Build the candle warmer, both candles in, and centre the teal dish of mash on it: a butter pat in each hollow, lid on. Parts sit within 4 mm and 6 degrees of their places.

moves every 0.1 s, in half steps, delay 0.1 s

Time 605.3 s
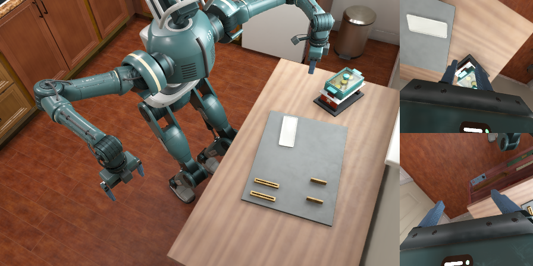C552 R419749392500600500570500571110e365690443 L594751519500600500528500596042e580708592

L585514513500450500500
L592514514500442500500
L590514513500440500500
L590514513500438500500
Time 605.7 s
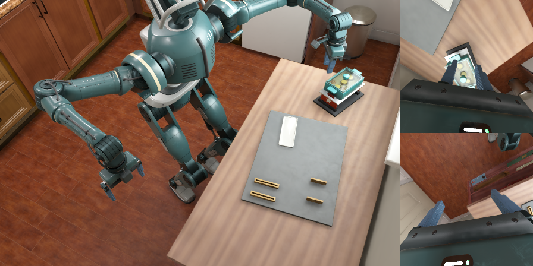C552 R419749392500600500570500571110e365690443 L614754522499600500485500599042e581709589

L590516513500438500500
L581530513499444498500e510500470
L568542509499450498500
L541542505499466498500
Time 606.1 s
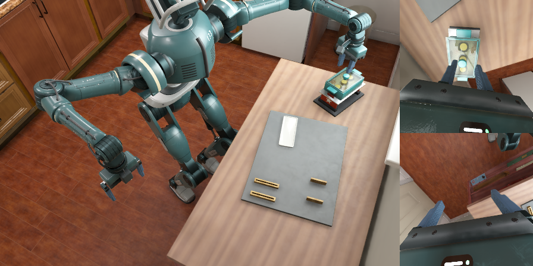C552 R419749392500600500570500571110e365690443 L629759525499600500449500586042e583709584

L515536500499480498500
L502520499
L500506500500498500500
hold
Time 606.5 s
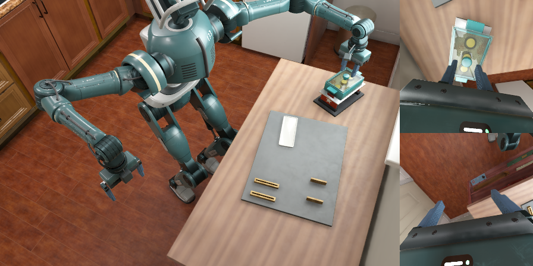C552 R419749392500600500570500571110e365690443 L633765525500600499438500579042e583711582

hold
hold
L497508499
L497516499
L498520501501500497500
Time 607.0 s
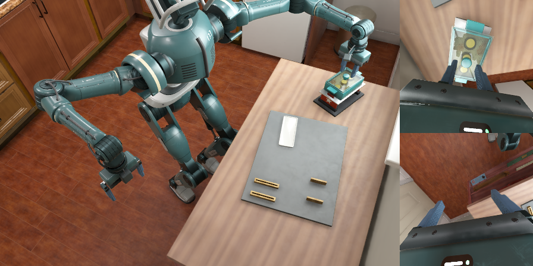C552 R419749392500600500570500571110e365690443 L633767525499600500438500579042e583712582

L500520500
L500522500500500500500
L500524500
L500516500
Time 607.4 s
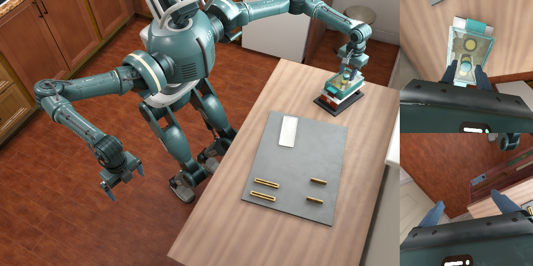C552 R419749392500600500570500571110e365690443 L632771525500600500438500579042e583713582

L500506500
hold
hold
L500500500500500500479
hold
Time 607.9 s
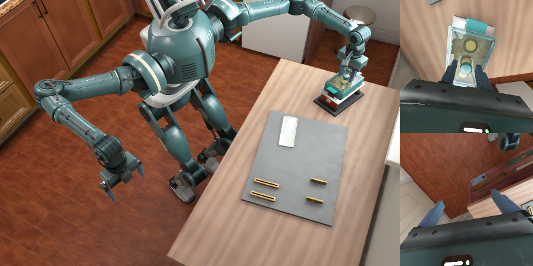C552 R419749392500600500570500571110e365690443 L632773525500600500438500579042e583714582

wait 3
L500500500500500500493
hold
hold
L503500501
L503500503
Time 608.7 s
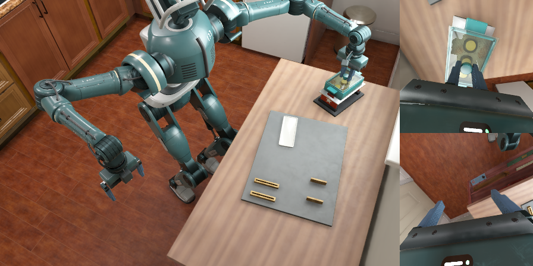C552 R419749392500600500570500571110e365690443 L632773525500600500438500579026e583714582

hold
L501504502
L500506500
L500506500
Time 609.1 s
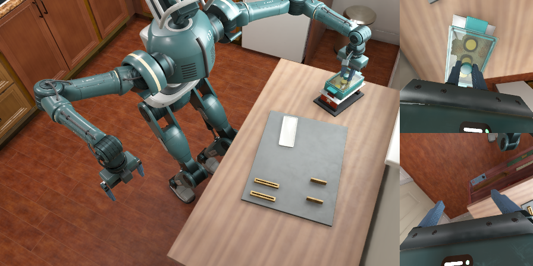C552 R419749392500600500570500571110e365690443 L633773525500600500438500579026e583714582

hold
hold
L500504500
L500506500
hold
hold
L500500500
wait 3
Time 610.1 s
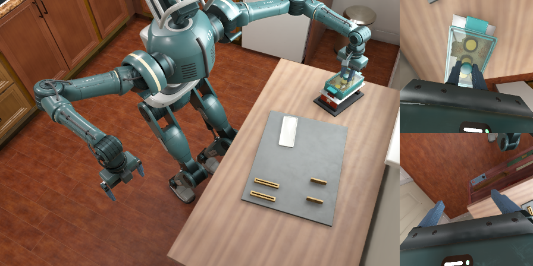C552 R419749392500600500570500571110e365690443 L633774525500600500438500579026e583714582

L500502500500500500516
hold
hold
hold
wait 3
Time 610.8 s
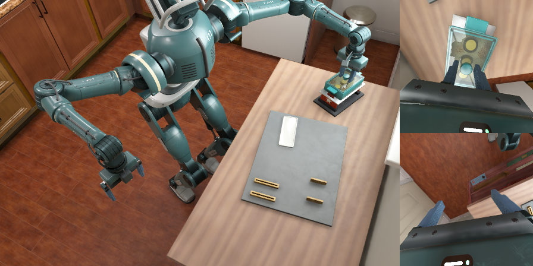C552 R419749392500600500570500571110e365690443 L633774525500600500438500579042e583714582

hold
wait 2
L500480500
L496460500
L477442496
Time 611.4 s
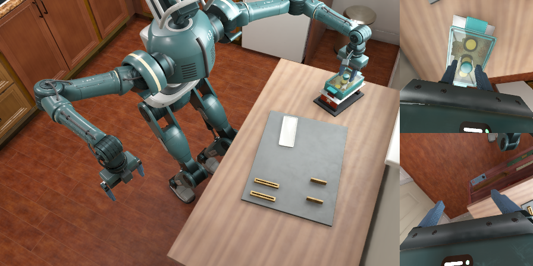C552 R419749392500600500570500571110e365690443 L633771525500600500438500579042e583714582

L452434494
L425444490
L403462485
L394474483
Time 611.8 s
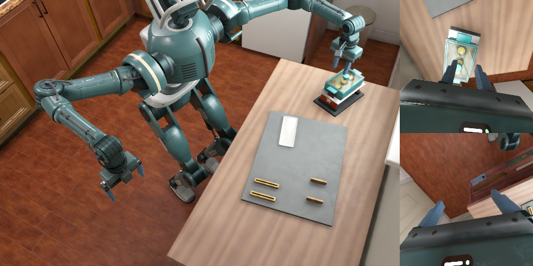C552 R419749392500600500570500571110e365690443 L618758523501600500438501579042e581711589

L392480483
L399484485e492490518
L412486486
L435490490
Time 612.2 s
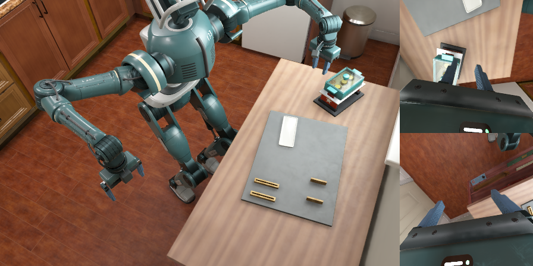C552 R419748392500600500570500571110e365690443 L599754520501600500438501579042e580710592

L458494493
L479498496
hold
hold
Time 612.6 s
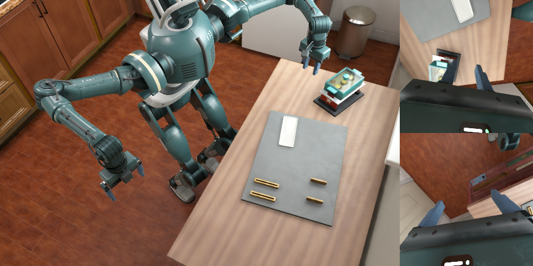C552 R419749392500600500570500571110e365690443 L591753519501600500438501578042e580709593

hold
hold
hold
hold
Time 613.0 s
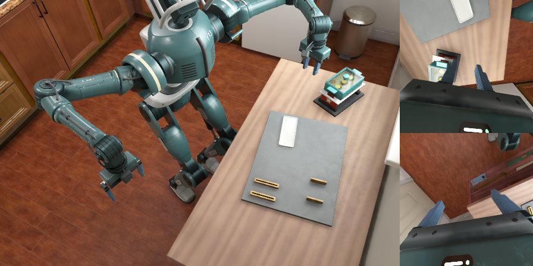C552 R419749392500600500570500571110e365690443 L591753519501600500438501579042e580709593

hold
hold
hold
hold
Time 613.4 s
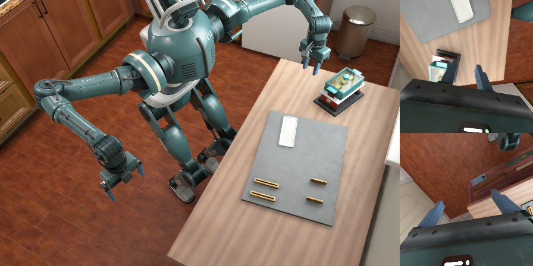C552 R419749392500600500570500571110e365690443 L591753519501600500438500579042e580709593

done
